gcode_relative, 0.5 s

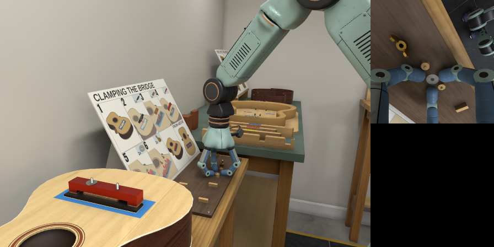R 411 -165 -2, 0 0 -100, -44 90 0, 25, tips 0 -21 132, 18 10 132, -18 10 132. Base. Camera 225 628 354, 33 -91 -24, -94 -35 2

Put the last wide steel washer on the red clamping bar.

G91 G1 X0.0 Y0.0 Z0.0 A0.0 B0.0 C0.0 S9.2
M100 (thumb) 0.0 6.0 0.1
M100 (index) -5.2 -3.0 0.0
M100 (middle) 5.2 -2.9 0.1
